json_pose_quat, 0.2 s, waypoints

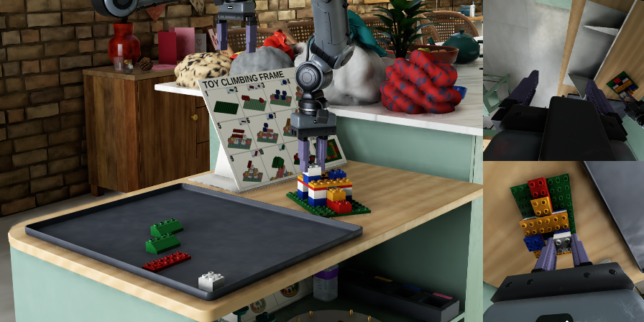R 363 -289 92, 0 0 -100, -88 48 0, 31. L 546 117 325, 0 0 -100, 0 -100 0, 94. Base. Camera -1076 -1389 540, 72 66 -24, 68 -74 0
{"right": {"position": [0.363, -0.289, 0.092], "rotation": [0.002, -0.509, 0.861, 0.001], "gripper": 0.031}, "left": {"position": [0.546, 0.117, 0.325], "rotation": [0.000, 1.000, 0.000, 0.000], "gripper": 0.094}, "base": [0.000, 0.000, 0.000]}

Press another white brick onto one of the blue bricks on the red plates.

{"right": {"position": [0.361, -0.288, 0.084], "rotation": [-0.001, -0.509, 0.861, 0.002], "gripper": 0.021}, "left": {"position": [0.546, 0.118, 0.326]}}
